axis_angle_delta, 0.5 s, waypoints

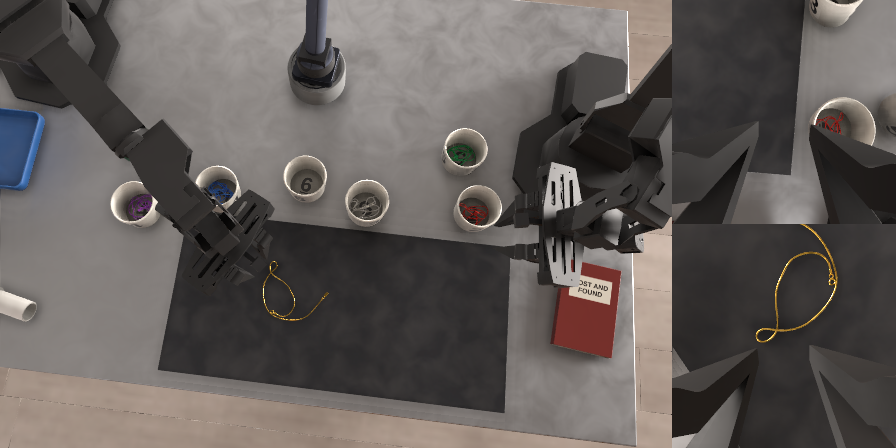R 354 -7 58, 9 22 -97, 93 -36 1, 31. L 246 336 135, 6 -41 -91, -99 -16 1, 31. Camera 451 153 831, -23 -7 -97, -24 97 -1

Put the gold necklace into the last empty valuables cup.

right position: 0.3 2.4 -0.5; rotation: -0.98 0.09 0.17 0.9
left position: 4.9 1.8 1.2; rotation: -0.09 -0.02 1.00 10.0; gripper: 3.4
